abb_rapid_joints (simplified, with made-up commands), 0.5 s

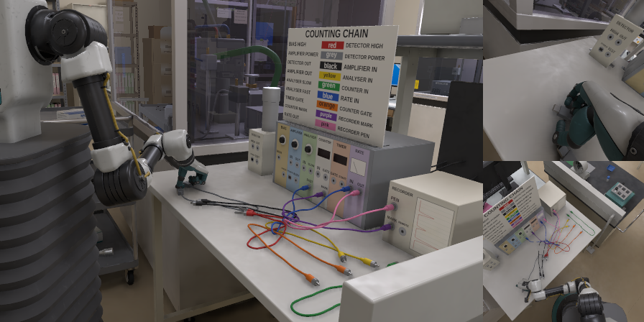R joints -9 17 109 5 -60 41, 420 -316 796, 12 21 -97, 88 -48 1, 19, tips 17 23 106, 17 71 108, 6 43 74, -10 40 66, -21 40 59. Torso joints 380. Base. Camera -853 -670 1266, 95 13 -27, 14 -99 3
MoveAbsJ [-8.8,16.9,108.8,4.9,-60.1,41.1], v10, fine, tool0;
g_MoveTo 18.8;
Set_thumb [16.9,23.1,106.2];
Set_index [17.2,70.5,107.8];
Set_middle [6.2,43.2,73.7];
Set_ring [-9.7,39.9,65.9];
Set_little [-21.0,39.6,59.4];
Set_torso [380.2];
Set_base [0.0,0.0,0.0];

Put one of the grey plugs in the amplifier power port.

MoveAbsJ [-15.4,27.2,107.8,24.4,-41.3,48.6], v200, fine, tool0;
g_MoveTo 12.1;
Set_thumb [17.2,27.4,106.9];
Set_index [17.2,65.4,107.6];
Set_middle [6.2,43.3,74.2];
Set_ring [-9.7,39.9,65.8];
Set_little [-20.7,39.5,59.3];
